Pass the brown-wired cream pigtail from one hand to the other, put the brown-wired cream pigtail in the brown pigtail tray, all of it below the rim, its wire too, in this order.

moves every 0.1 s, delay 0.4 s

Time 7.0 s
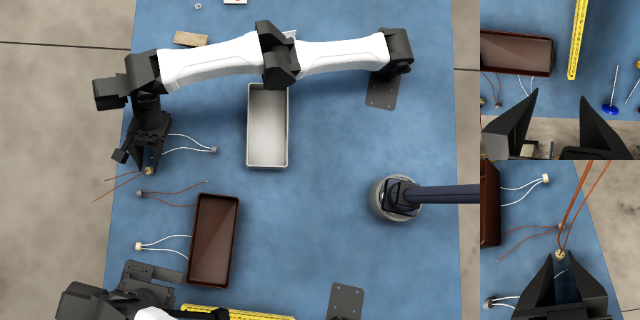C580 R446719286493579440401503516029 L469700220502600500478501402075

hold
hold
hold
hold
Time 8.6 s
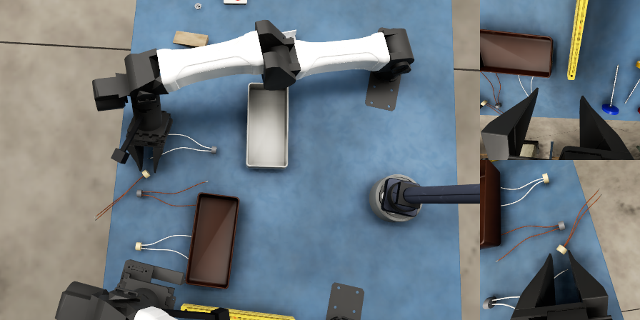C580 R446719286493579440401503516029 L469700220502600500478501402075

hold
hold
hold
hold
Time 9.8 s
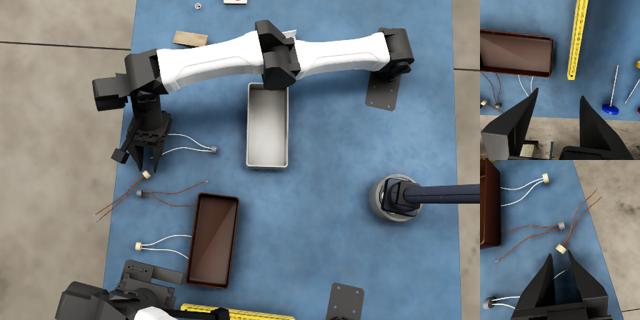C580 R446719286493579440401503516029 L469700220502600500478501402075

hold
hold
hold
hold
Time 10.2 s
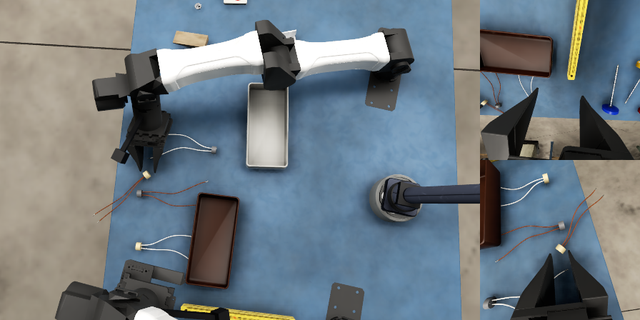C580 R446719286493579440401503516029 L469700220502600500478501402075

hold
hold
hold
hold
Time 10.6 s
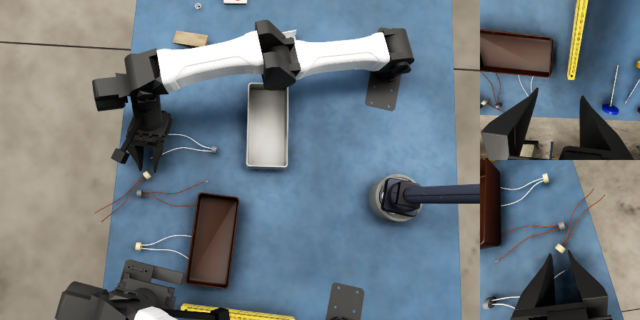C580 R446719286493579440401503516029 L469700220502600500478501402075

hold
hold
hold
hold
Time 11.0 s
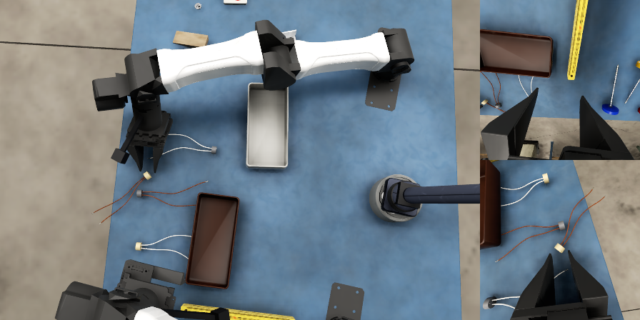C580 R446719286493579440401503516029 L469700220502600500478501402075

hold
hold
hold
hold
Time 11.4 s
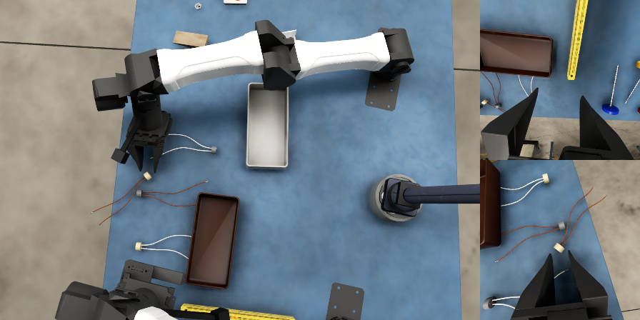C580 R446719286493579440401503516029 L469700220502600500478501402075

hold
hold
hold
hold
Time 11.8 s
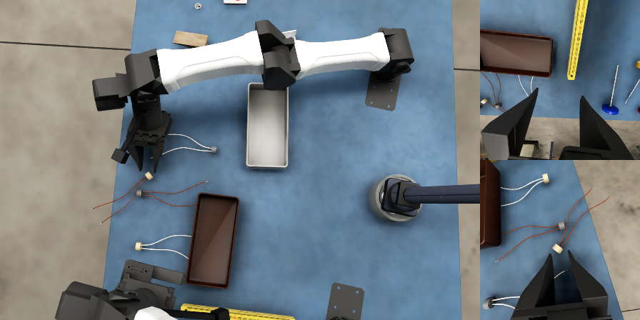C580 R446719286493579440401503516029 L469700220502600500478501402075

hold
R500482502500499504500
R503475506500498505500
R508473507502494508500
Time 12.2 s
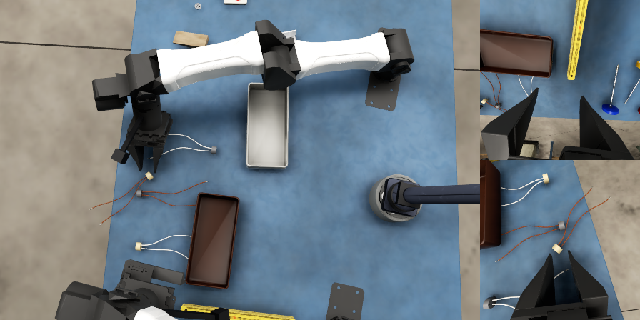C580 R446719286493579440401503516029 L469700220502600500478501402075

R511478509504490510503
R511483509505488512500
R508488506505487513500
R506491503505487513500
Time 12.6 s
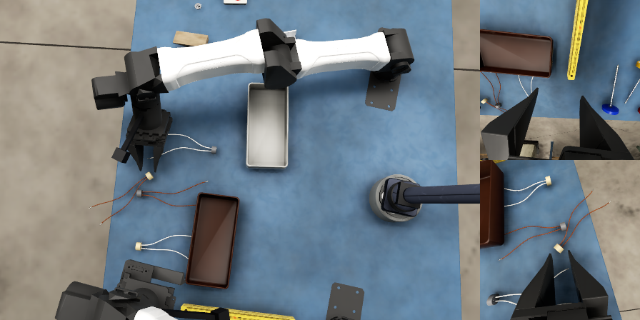C580 R446716286491579439401501515029 L469700220502600500478501402075

R505493503506487513500
R506494501506486513500
R506494499506486513503
R507495497506485513500
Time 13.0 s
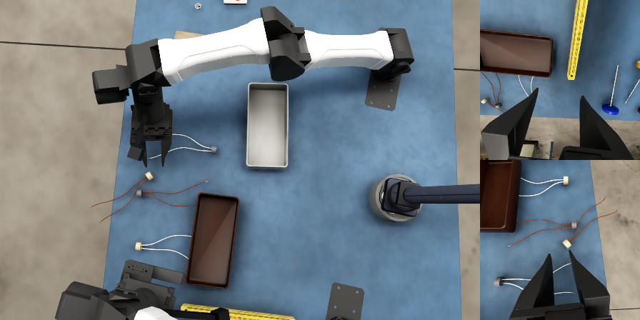C580 R449709288489580441401487501032 L469700220502600500478501402075

R507496496506485513500
R505492496506485514500
R501486497506485516500
R500486498506485517500
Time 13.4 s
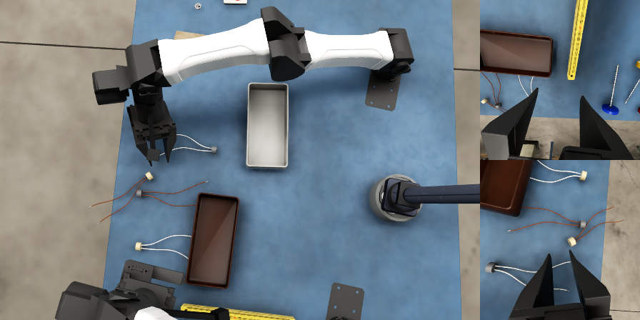C580 R451708288484582445407468480035 L469700220502600500478501402075

R501488498506485516503
R501490497506485515500
R500489497506485516500
R499490497506485516500
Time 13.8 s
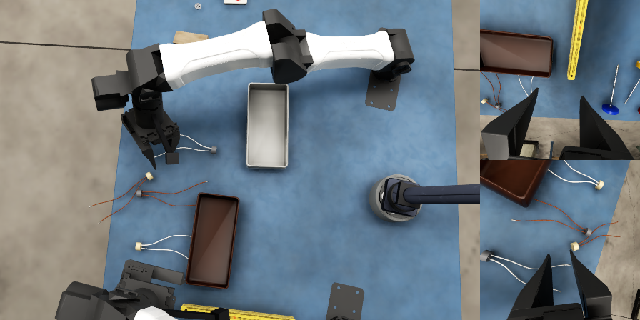C580 R453710287483584449419459459035 L469700220502600500478501402075

R499488497506485516500
R501493498507485514500
R501496499507486514503
R500497499507486513500
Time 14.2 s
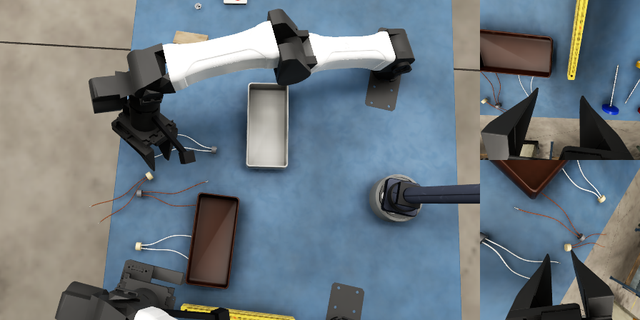C580 R455710287479585452436451440038 L469700220502600500478501402075

R500494499508485513500
R499493498508485514500
R498491498507485515500
R498491498507485514500
